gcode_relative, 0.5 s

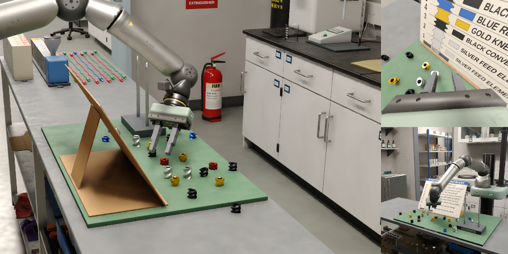R 590 -221 81, -47 -49 -73, -72 69 0, 35. Base. Camera 97 -1693 661, 35 88 -32, 93 -36 1

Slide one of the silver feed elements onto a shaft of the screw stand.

G91 G1 X7.5 Y-24.2 Z-4.5 A0.2 B0.2 C22.5 S35.1
